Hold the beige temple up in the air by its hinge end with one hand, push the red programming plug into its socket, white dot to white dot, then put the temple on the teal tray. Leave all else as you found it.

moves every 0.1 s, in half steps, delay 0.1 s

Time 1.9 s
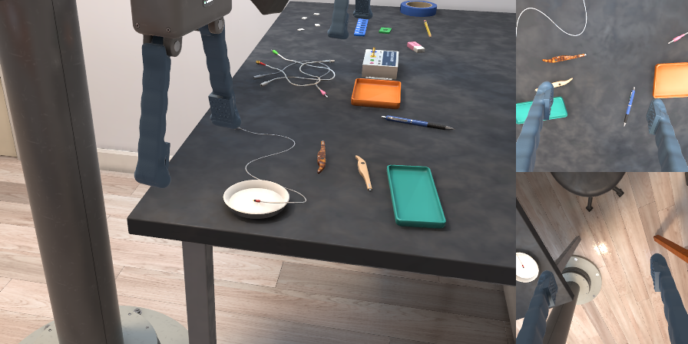C528 R484560384500600500458500409124e402511380 L540563509500600500542500591124e525515589

hold
R508504510500506500500 L499502502501498502500
R517510529500514500500 L501506504502494507500
R535520555500522500500 L502512509505490512500
R549528579500526500460 L503516511506488516460
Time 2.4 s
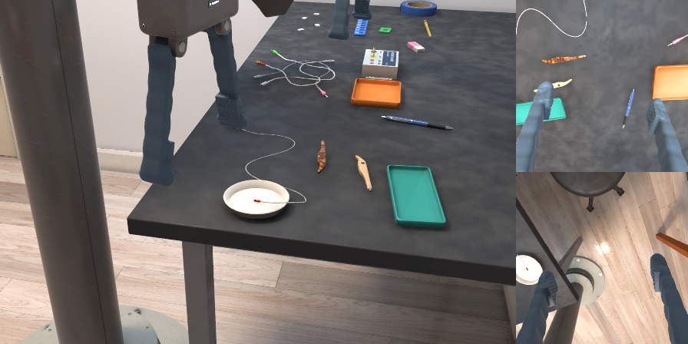C528 R486561387500600500453500412124e404511380 L540564509497600501540500592124e525515589

R558534594500530500460 L505518514506488516460
R562536601500532500460 L504518516506488516460
R564536602500532500460e575516537 L504520516506486516460
R563538604501532498460e576520541 L504520516506486518460
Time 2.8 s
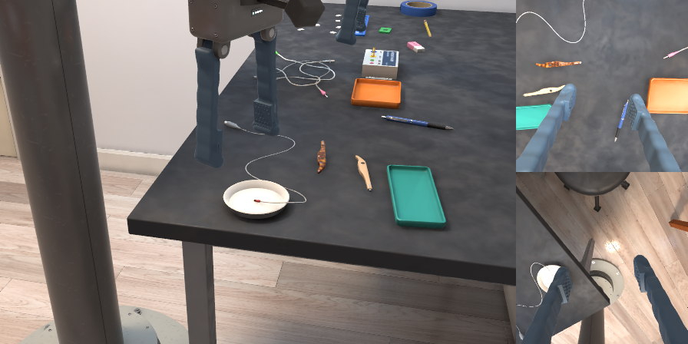C528 R497567404500600500437500422084e414512384 L540567512487599505533500594062e525514588

R563538604501530498460e577520545 L505520514506486518472
R563538604501530498460 L504520516506486518500
R563538604500532500464 L504520516504486518500
R563538604500532500500 L504520516504486518500
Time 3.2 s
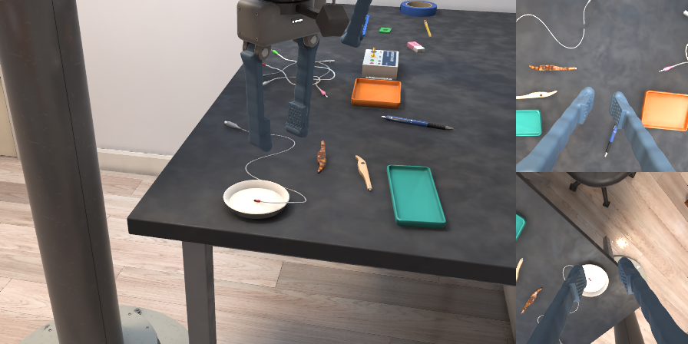C528 R508574422500600500423499436038e429515392 L541571515475597506524500597022e525515587

R563538604501532498500 L504520516504488518500
R564538602501530498500 L505520514504488518500
R563538604501532498500e568520578 L505520514504488518500
R563540604501532498500 L505520514502486517500
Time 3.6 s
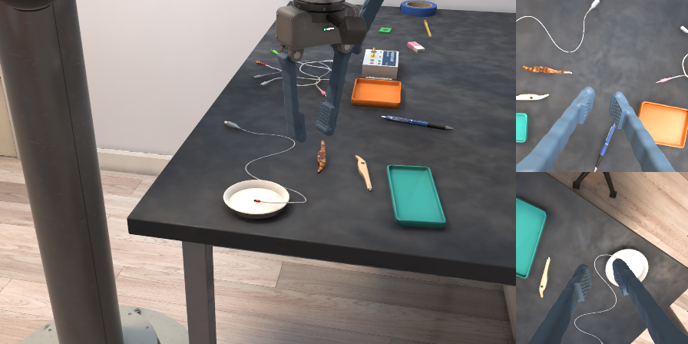C528 R520581441499600500412499453030e443517404 L542574517464593506517500599022e525516586

R563542604501532498500 L505520514502486517500
R564542602501530498500 L502520515501486519500
R562544601501530498500 L503520513501486519500
R563548599499532498500 L505520514501486519500
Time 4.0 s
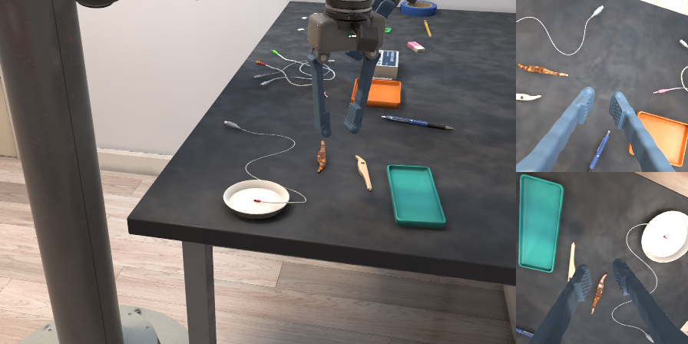C528 R532589460499600500404499471030e456520421 L543578520453588504508500600022e525517585

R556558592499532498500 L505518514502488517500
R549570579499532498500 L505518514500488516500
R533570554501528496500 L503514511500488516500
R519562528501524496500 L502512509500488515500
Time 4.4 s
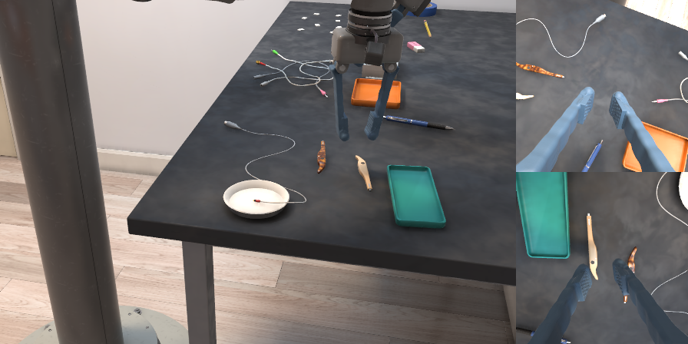C528 R541599476498600500400498491030e465523443 L544581522443582500500500600022e524519584

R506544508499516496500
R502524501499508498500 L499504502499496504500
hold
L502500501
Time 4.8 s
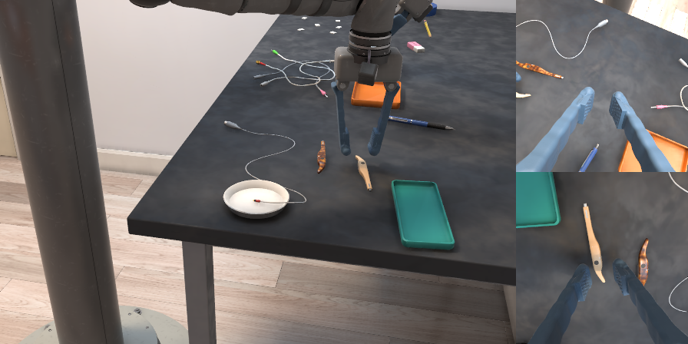C528 R543607478500600500400500500030e465527450 L544582523439579497495500600022e524520583

hold
hold
R501502496
R502506494500502500500
R504508493
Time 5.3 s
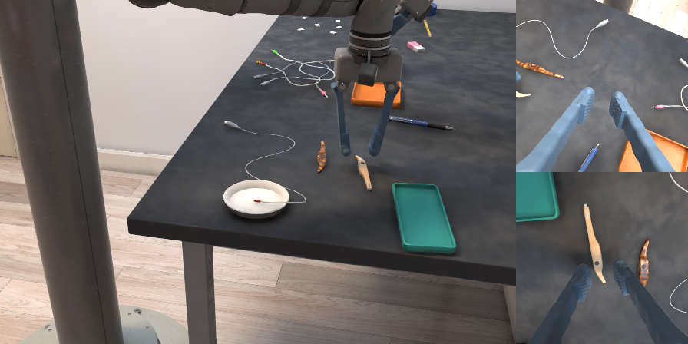C528 R543607478500600500400500500030e465527450 L544582523439579497495500600022e524520583

R504510493
R504510493500502500500
R504510493
R504510493500502500500
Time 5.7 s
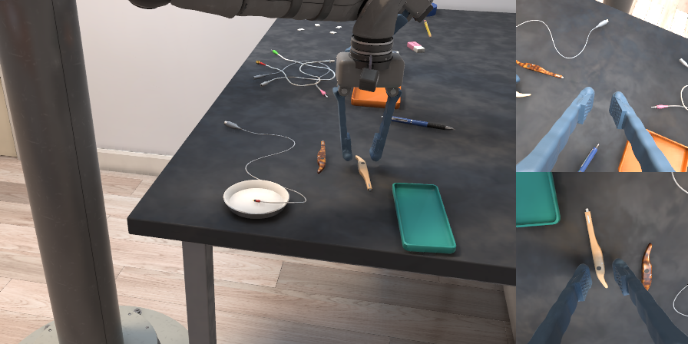C528 R543608476500600500400500501030e465528451 L544582523439579497495500600022e524520583

R504512493500502500500
R502512494500502500500
R501510496
R501510498
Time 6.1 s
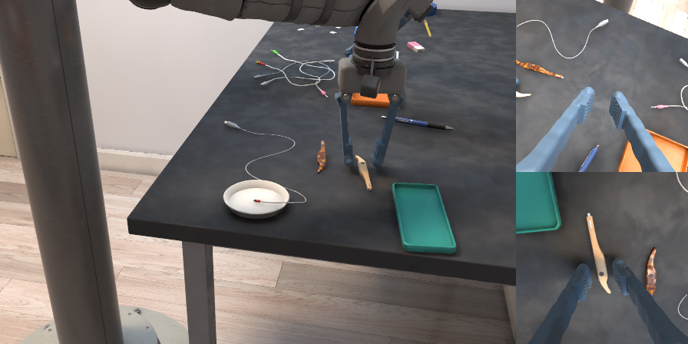C528 R544610475500600500400500503030e466528453 L544582523439579497495500600022e524520583

R500510500
R500510500
R500510500
R500510500
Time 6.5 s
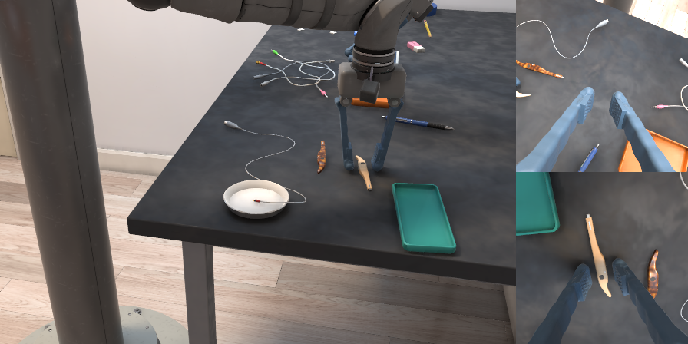C528 R544612475500600500400500503030e465529454 L544582523439579497495500600022e524520583

R500510500
R500500500
hold
hold
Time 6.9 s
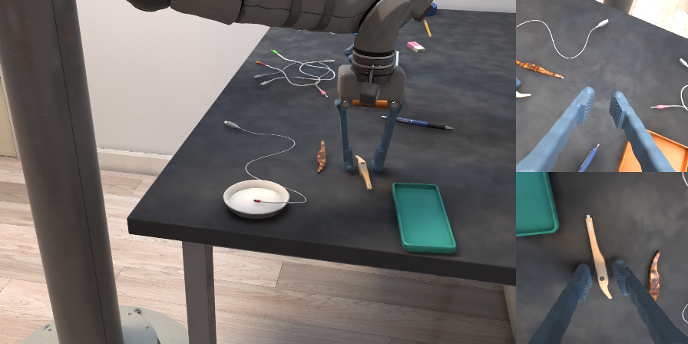C528 R544613475500600500400500503029e465529454 L544582523439579497495500600022e524520583

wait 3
R500502500500500500470
hold
hold
R500504500
hold
hold
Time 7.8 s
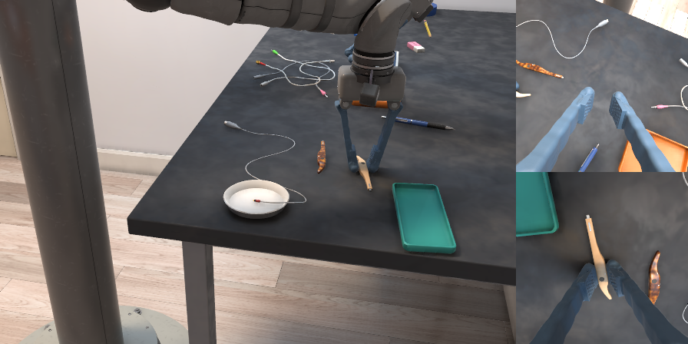C528 R544613475500600500400500503013e465530454 L544582523439579497495500600022e524520583

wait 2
R500492500 L496502491
R500482500500498500500 L491502481
R500466500500488500500 L485504469
R498458499500476500500 L482506460
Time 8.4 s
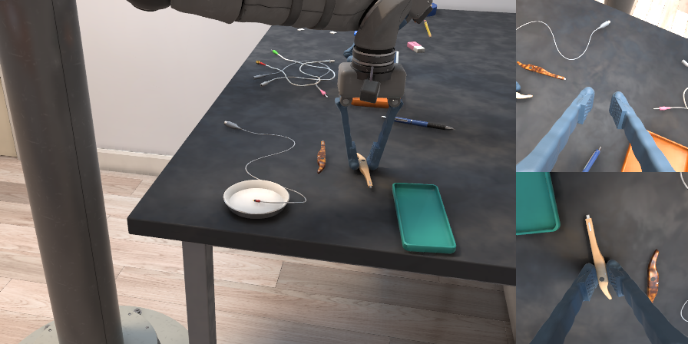C528 R544611475500600500400500502013e465529453 L543583521439579497495500600022e524520582

R492452498500464500500 L479508455
R484452498502458501500 L476508450
R474458495502456501500 L476508450
R464468495501454502500 L478506451
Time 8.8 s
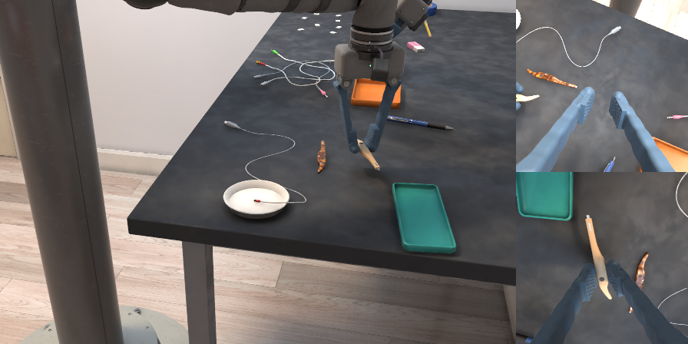C528 R542603475501600500402501480013e465527447 L539584513439579497495500600022e524521578

R456476494499454502500 L477506453
R452482493499454502500 L477506453
R450486493499454502500 L476508450
R450490493501454502500 L478508451
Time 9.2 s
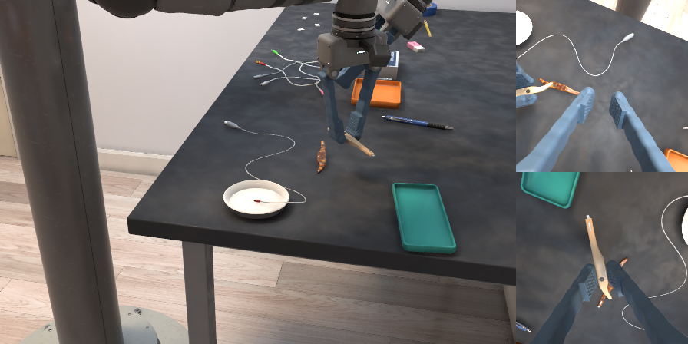C528 R535598474501600500412501453013e461527436 L535585504439579497495500600022e524522572

R450492495501454502500 L476508450
R448492494501454502500 L477506453
R448494494500454500500 L476506450
R450494493500454500500 L478508451
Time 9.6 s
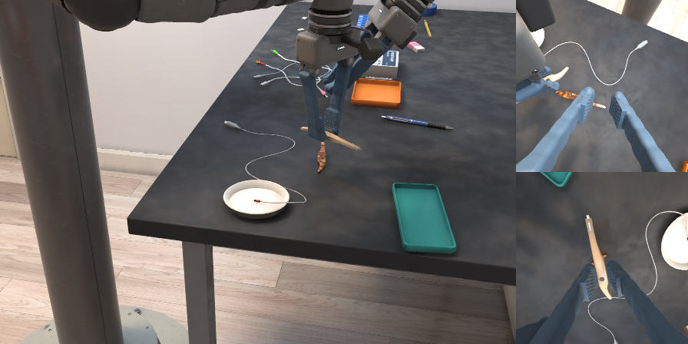C528 R525597473501600500429500429013e457528427 L531587495439579497495500600022e523524566

R450496493499456502500 L478508451
R450496493499454502500 L477508453
R448496494499454502500 L475506452
R448496494499454502500 L476508450
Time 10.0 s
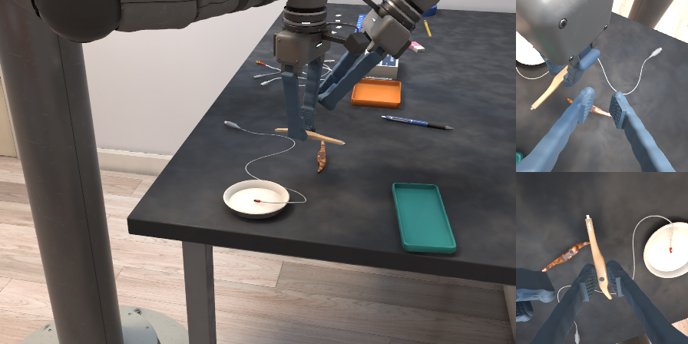C528 R516596471501600500452500412013e452530419 L526588486439579497495500600022e522525559

R448496492499454502500 L478508451
R450496493499454502500 L478508451
R450494493501454502500 L477506453
R454496494499456502500 L479506455
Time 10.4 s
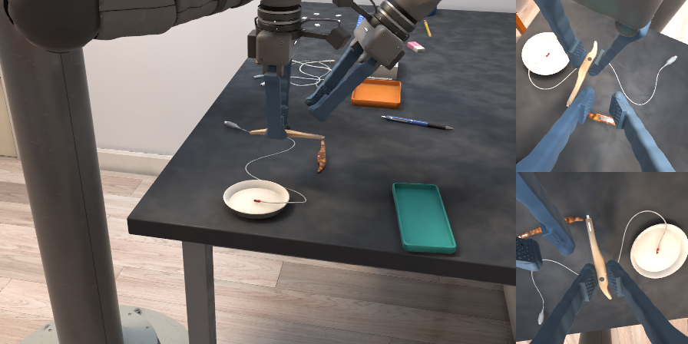C528 R507595470501600500480500402013e447531413 L522589477439579497495500600022e520525551

R462496494500462500500 L483506464
R474498497500470500500 L488504474
R486498498500482500500 L493502486
R494500500
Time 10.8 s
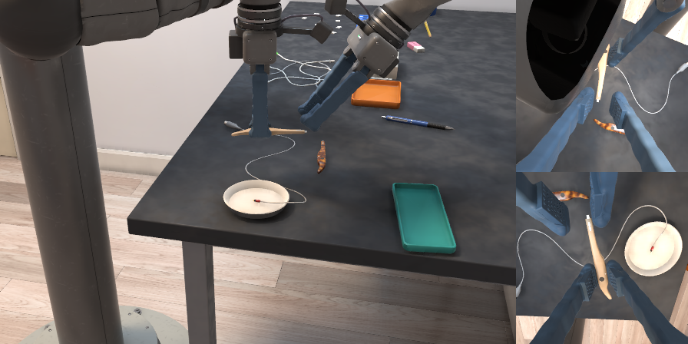C528 R501594469501600500502500400013e443531409 L519590471439579497495500600022e518526545

R498500501499498502500
hold
hold
L494506500
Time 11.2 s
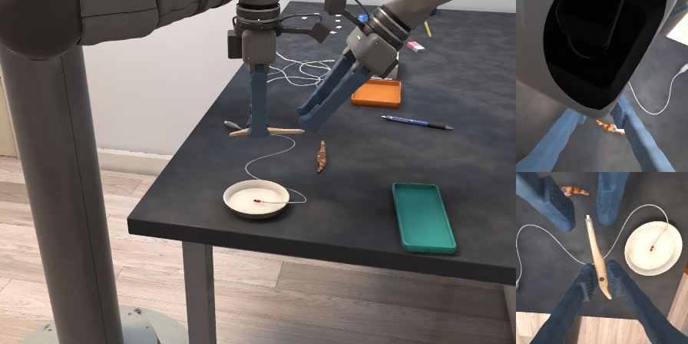C528 R500594469500600500504500400013e443531409 L519590471439579497495500600022e518526544

L488514499
L482524499
L480528499
L482524499
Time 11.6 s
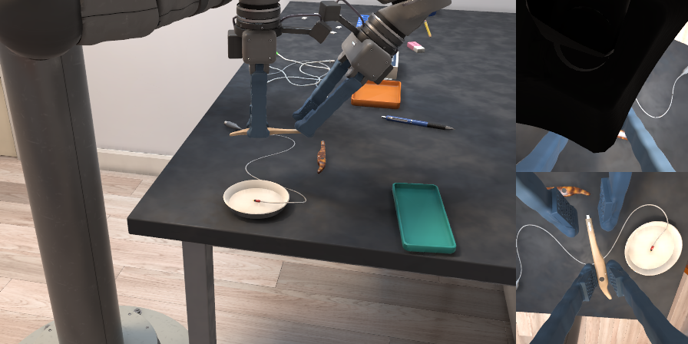C528 R500594469500600500504500400013e443531409 L517593471439579497495500600022e517527545

L485518500
L492510500500498500500
hold
hold
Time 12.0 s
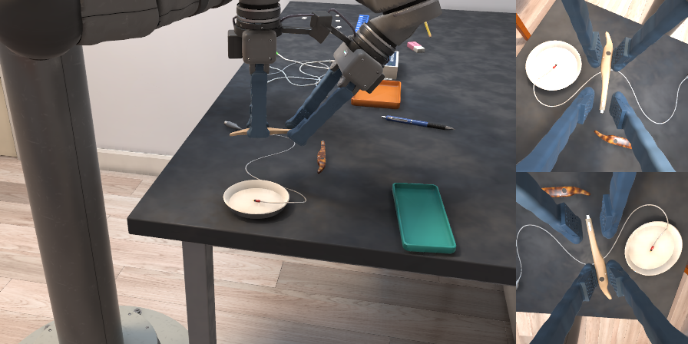C528 R500594470500600500504500400013e443531409 L514596471439579497495500600022e517530546

L500500500500500500478
hold
hold
hold
hold
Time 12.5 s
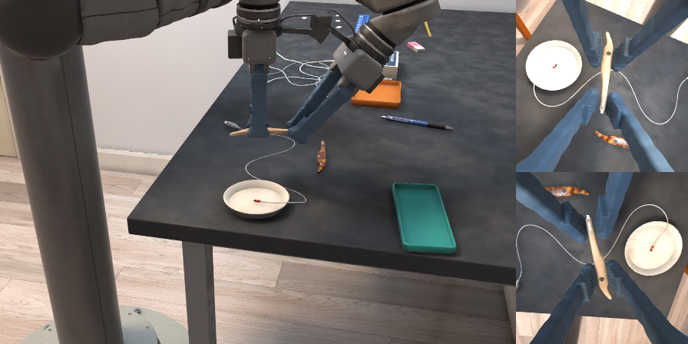C528 R500594469500600500504500400013e443531409 L514596471439579497495500600006e517530546

R500500500
hold
hold
R500500500500498500515
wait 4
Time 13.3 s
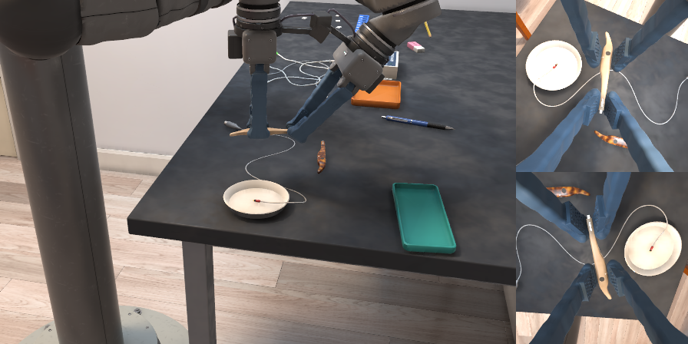C528 R500594469500600500505500400024e443531409 L514596471439579496494500600006e517530546

hold
R500492500 L501500502500496500500
R500478500 L503500505500490500500
R501466490 L504500509500482500500
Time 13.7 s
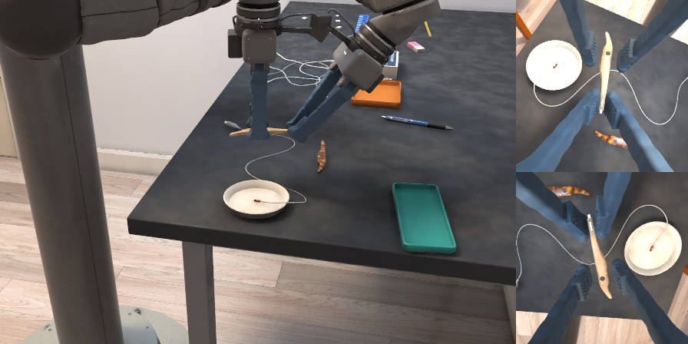C528 R500594469500600500505500400028e443531409 L514596471439579496493500600006e517530547

R503458474 L505500512500478500500e509514550
R504468453501506498483 L508500517500476500500
R507488436502514494500 L508500517499474502500
R507510425500524492500 L509500519499474502500
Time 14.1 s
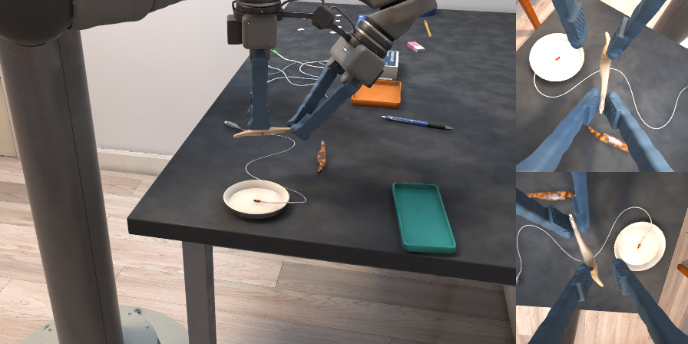C528 R501587464501600500503500400028e442527406 L515596473440579488480500598006e519532555

R508524423501530490500e449524466 L510498517500474500500
R506536429499534487500 L507498519500474500500
R506550438497534487500 L508498517500474500500
R504562453495534486500 L508500517500474500500
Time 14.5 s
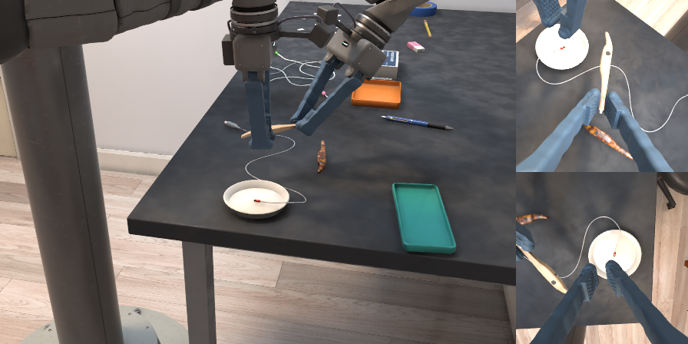C528 R502592451507600499484501401011e433530400 L517596476443579478464500593006e520533565

R503570472495534486500 L510500517500474500500
R502566486497532489500 L508500517499476502500
R501552496496528491500 L507500512499478502500
R502532501498520493500 L504498507500484500500
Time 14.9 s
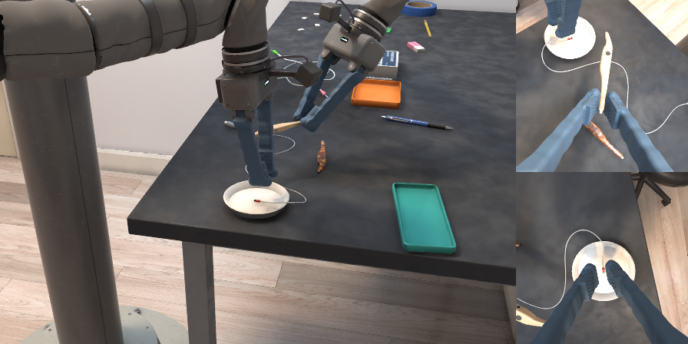C528 R502604446514599495464500407011e427537398 L519596479447579469450500586006e520534575

L501498502
hold
hold
hold
R498512499
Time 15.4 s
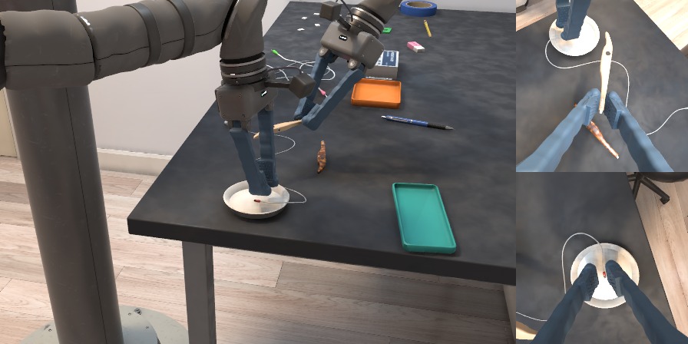C528 R503607446516599493458500409011e426539399 L519596480449579467445500584006e520534578

R497522497498498499500
R497526497
R499524498500496500500
R500520500
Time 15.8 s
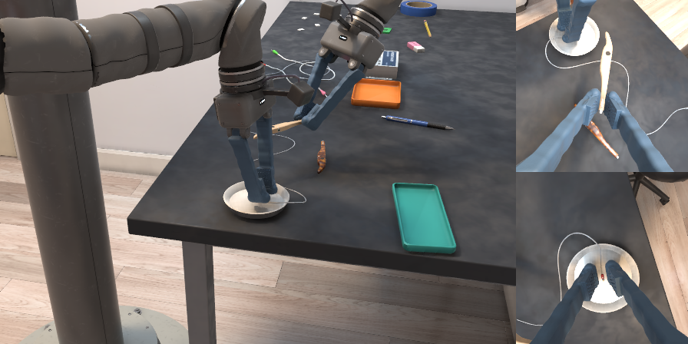C528 R502610445516598493459500409011e426541400 L519596480449579467445500584006e520534578

R500516500
R500514500
R500516500
hold
R500516500
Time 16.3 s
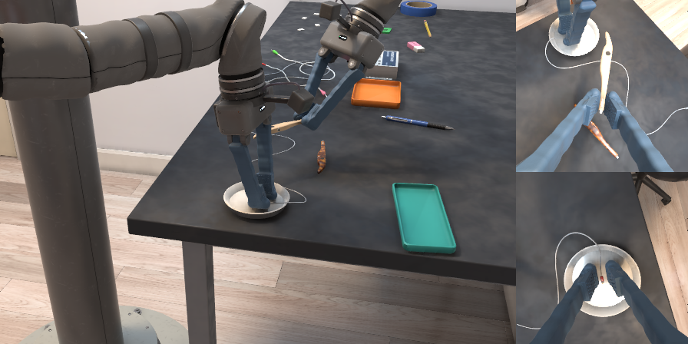C528 R502612445516599493460500408011e425542400 L519596480449579467445500584006e520534578

hold
hold
R500516500500502500494
R500516500500502500494
R500516500501500498494
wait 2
R500516500500500500500
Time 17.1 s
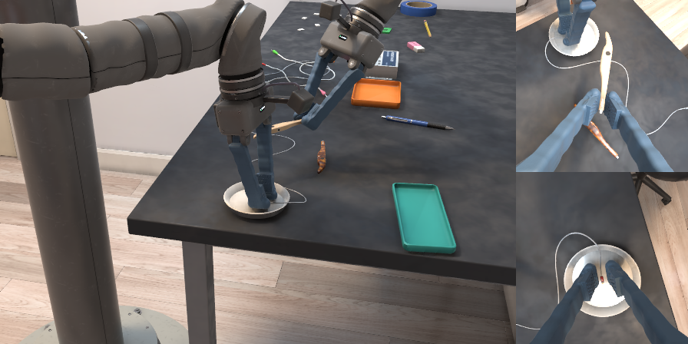C528 R502612445516598493460500408011e425542400 L519595480449579467445500584006e520534578

hold
hold
R498514501
hold
